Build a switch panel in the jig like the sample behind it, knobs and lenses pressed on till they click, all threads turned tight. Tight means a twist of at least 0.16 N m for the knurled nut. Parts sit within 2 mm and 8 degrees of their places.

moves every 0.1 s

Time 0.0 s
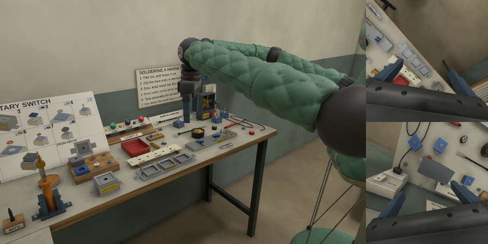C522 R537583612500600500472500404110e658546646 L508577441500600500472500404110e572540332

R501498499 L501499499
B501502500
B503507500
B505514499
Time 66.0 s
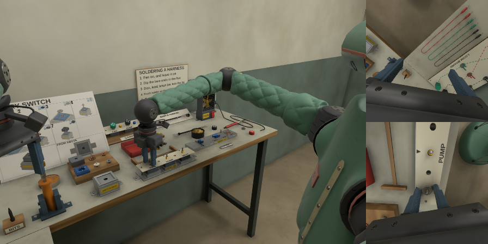C522 R467629448500600500586500449032e560562533 L417577341500600500467500406110e475541230

R502499500500445500500
R501498500500444501500e496505498
R501499500500444500500
R501498501500444500500e497504499
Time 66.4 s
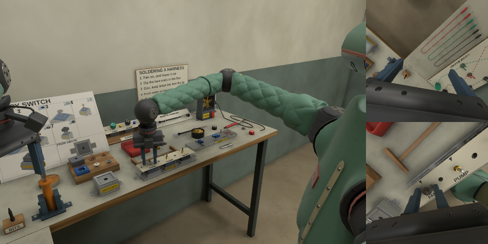C522 R467629448500600500599500517032e560564534 L417577341500600500467500406110e475541230

R501499500500444500500
R501498500500444500500
R502499500500444500500e496507499
R501498501499444500500
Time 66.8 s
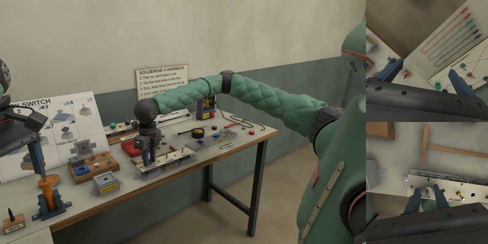C522 R467629448500600500545500589032e559565534 L417577341500600500467500406110e475541230

R501499501499445500500e497505499
R501500500500448501500
R501498500500459501500
R502498500500473500468
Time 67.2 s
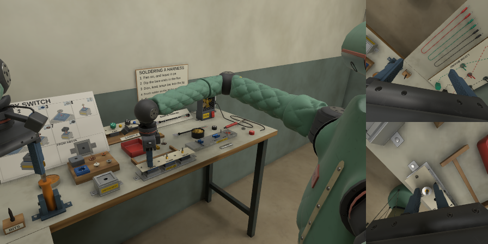C522 R467629448500600500474500597032e560567534 L417577341500600500467500406110e475541230

R501498501500487500500
R501499500500494500500e496500498
R501499500500498500500
hold
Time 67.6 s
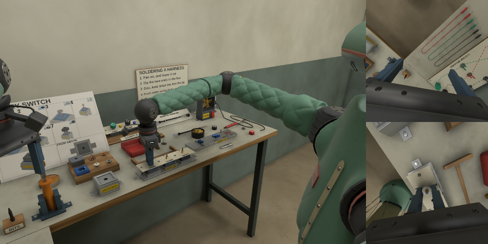C522 R467629448500600500461500592022e560566534 L417577341500600500467500406110e475541230

hold
hold
hold
R501499500500523500500
R501499500500546500500e496501498
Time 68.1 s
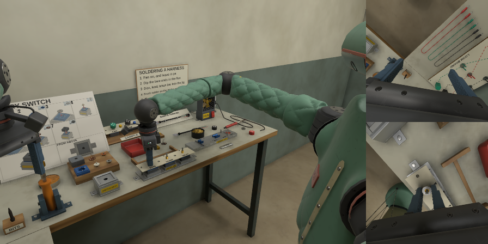C522 R467629448500600500483500599022e559567534 L417577341500600500467500406110e475541230

R501499501500554500500
R501499501500555500500e497497498
R501499501500556500500
R501499500500555500500
